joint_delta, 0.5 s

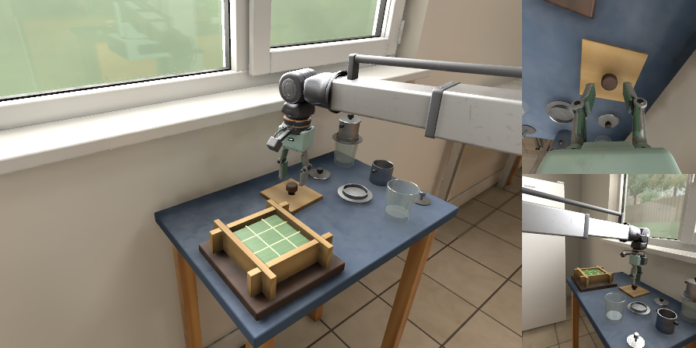R joints 82 86 176 174 0 -86 -101, 166 -800 64, 0 0 -100, 32 -95 0, 46. Torso joints 620. Base. Camera 695 -236 492, -53 -70 -48, -80 59 2

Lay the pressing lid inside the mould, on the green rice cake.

R499477502502500518495500 B500500500
